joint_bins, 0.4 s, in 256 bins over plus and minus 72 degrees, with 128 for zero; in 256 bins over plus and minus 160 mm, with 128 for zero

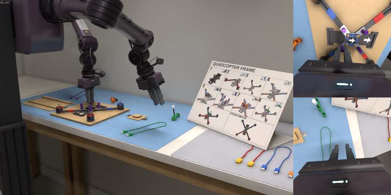R joints 95 104 -120 126 -56 -35 -76, 339 -453 130, 29 -25 -92, -4 -97 25, 22. L joints 94 0 -130 107 -51 -7 -70, 320 -3 54, 1 0 -100, -99 -14 -1, 10. Torso joints 872. Base. Camera -601 -1292 494, 69 67 -26, 69 -72 -1

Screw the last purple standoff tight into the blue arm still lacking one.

128 128 128 128 128 128 128 52 129 127 127 128 128 129 39 1 128 128 128 128
